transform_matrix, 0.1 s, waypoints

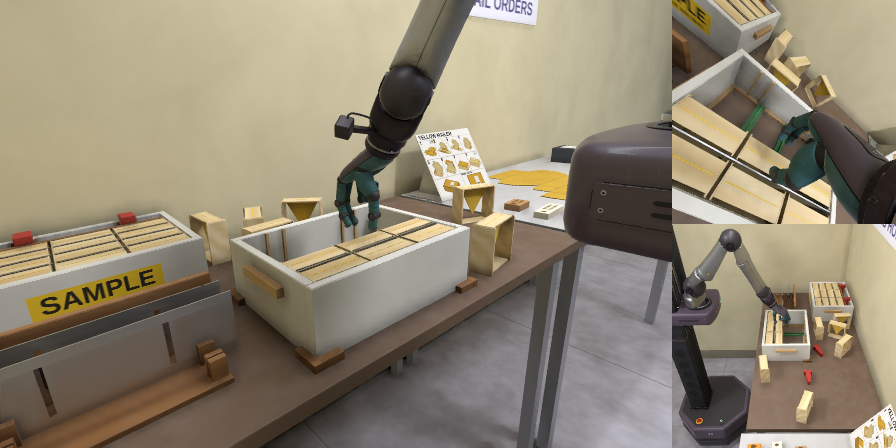R 510 52 935, -9 -2 -100, 100 -1 -9, 42, tips 15 18 125, 24 75 125, 7 75 125, -10 40 65, -21 39 58. Base. Camera 20 496 1145, 75 -59 -31, -63 -78 -5
matrix: 0.009 0.996 -0.087 0.510 1.000 -0.010 -0.022 0.052 -0.022 -0.086 -0.996 0.935; gripper: 0.042; thumb: 0.015 0.018 0.125; index: 0.024 0.075 0.125; middle: 0.007 0.075 0.125; ring: -0.010 0.040 0.065; little: -0.021 0.039 0.058
base: 0.000 0.000 0.000

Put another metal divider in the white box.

matrix: 0.009 0.997 -0.082 0.510 1.000 -0.011 -0.021 0.052 -0.021 -0.081 -0.996 0.935; gripper: 0.043; index: 0.024 0.077 0.125; ring: -0.010 0.040 0.066; little: -0.021 0.039 0.059
